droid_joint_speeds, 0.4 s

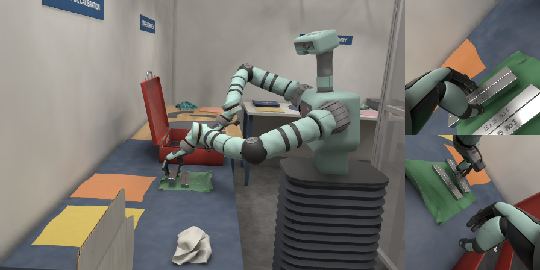R joints 112 49 -107 114 -133 60 -109, 487 -56 99, -8 -2 -100, 96 27 -8, 24, tips 13 21 104, 18 58 105, 3 58 105. L joints 67 33 -54 77 60 -88 87, 639 117 33, 0 0 -100, -99 -12 0, 23, tips 8 -20 105, 20 -55 106, 2 -57 106. Torso joints 250. Base. Camera 457 1514 528, 5 -97 -23, -100 -6 4

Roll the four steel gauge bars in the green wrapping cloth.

[0.00, 0.00, 0.00, 0.00, 0.00, 0.00, 0.00, 0.70, 0.000, 0.000, 0.000, 0.000, 0.000, 0.000, 0.000, 0.000, 0.000, -0.05, 0.00, 0.00, 0.17, 0.00, -0.22, 0.29, 0.89, 0.000, 0.000, 0.000, 0.000, 0.000, 0.000, 0.000, 0.000, 0.000, 0.000, 0.000, 0.000, 0.000]
